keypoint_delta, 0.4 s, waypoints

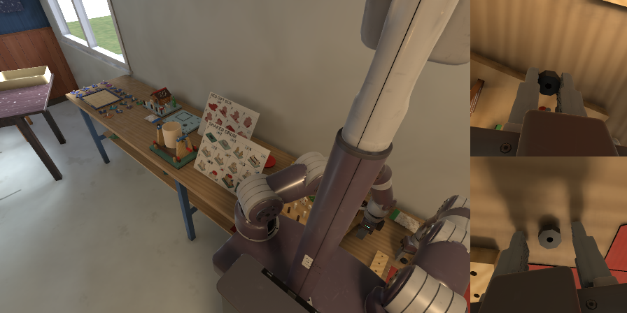R 705 970 472, -1 100 0, 93 1 -36, 48. L 531 901 550, -1 100 0, -62 -1 -78, 22. Base. Camera 993, 0 65 76, 100 0 0

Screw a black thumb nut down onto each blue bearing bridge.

R499506499501501501501500501 L500500500513500517486500483 B500500500
